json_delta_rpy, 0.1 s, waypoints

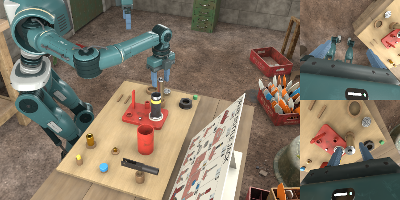R 513 -342 139, 0 0 -100, 86 50 0, 55. L 413 -54 287, 0 0 -100, 0 -100 0, 110. Base. Camera 296 -1338 828, 14 78 -61, 99 -17 0

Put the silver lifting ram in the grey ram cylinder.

{"right": {"position": {"x": 0.0, "y": 0.1, "z": 0.7}, "rotation": {"roll": -0.3, "pitch": -0.2, "yaw": -0.8}, "grip": 0.13}, "base": {"forward": 0.1, "left": 0.2, "turn_left": 0.0}}
